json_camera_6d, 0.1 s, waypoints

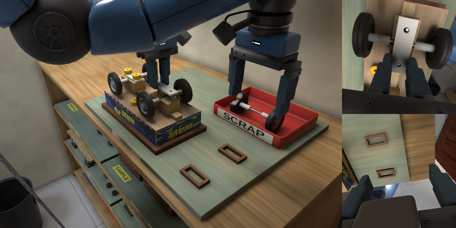R 160 -30 489, 3 86 52, 60 40 -69, 94. L -33 -86 701, 3 85 52, -80 33 -50, 25. Base. Camera 1248, -3 -86 -52
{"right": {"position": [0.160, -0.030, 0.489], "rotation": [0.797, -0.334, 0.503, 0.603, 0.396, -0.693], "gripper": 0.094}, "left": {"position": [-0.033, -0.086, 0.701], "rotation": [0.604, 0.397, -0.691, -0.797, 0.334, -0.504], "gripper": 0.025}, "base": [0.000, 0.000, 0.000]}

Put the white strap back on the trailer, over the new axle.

{"right": {"position": [0.160, -0.030, 0.489], "rotation": [0.797, -0.335, 0.502, 0.603, 0.400, -0.690], "gripper": 0.094}, "left": {"position": [-0.032, -0.078, 0.706], "rotation": [0.605, 0.397, -0.691, -0.796, 0.334, -0.505], "gripper": 0.000}, "base": [-0.001, 0.000, 0.000]}
